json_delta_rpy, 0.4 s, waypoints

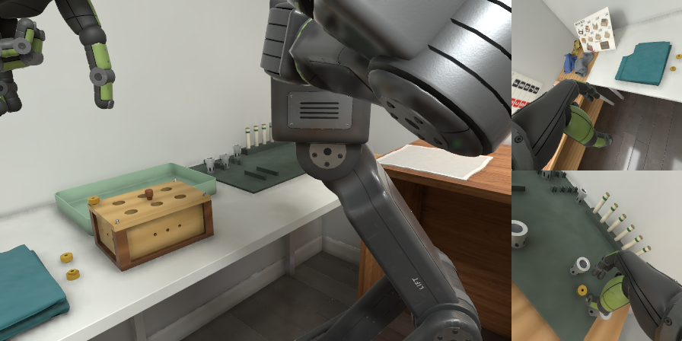R 48 -734 840, 0 0 -100, 98 -20 0, 35, tips 15 22 124, 24 72 125, 6 72 125, -10 40 66, -21 40 59. L 237 467 1155, -1 0 -100, -96 -27 1, 75, tips 15 -2 124, 24 -90 125, 6 -93 125, -10 -40 67, -21 -39 60. Base. Camera -26 768 1192, 22 -92 -31, -97 -22 -3

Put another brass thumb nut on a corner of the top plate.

{"right": {"position": {"x": 0.6, "y": 0.1, "z": 0.1}, "thumb": {"thumb_x": 0.1, "thumb_y": -0.1, "thumb_z": 0.0}, "index": {"index_x": 0.0, "index_y": -0.2, "index_z": 0.0}, "ring": {"ring_x": 0.0, "ring_y": 0.1, "ring_z": -0.4}, "little": {"little_x": 0.3, "little_y": 0.0, "little_z": 0.0}}, "left": {"position": {"x": 110.1, "y": -52.5, "z": -81.2}, "rotation": {"roll": 0.0, "pitch": -0.1, "yaw": -16.0}, "grip": 0.41, "thumb": {"thumb_x": 0.0, "thumb_y": -17.5, "thumb_z": 0.0}, "index": {"index_x": 0.0, "index_y": 17.7, "index_z": 0.2}, "middle": {"middle_x": 0.0, "middle_y": 19.4, "middle_z": 0.0}, "ring": {"ring_x": -0.1, "ring_y": 0.2, "ring_z": 0.0}, "little": {"little_x": 0.3, "little_y": 0.1, "little_z": -0.1}}}
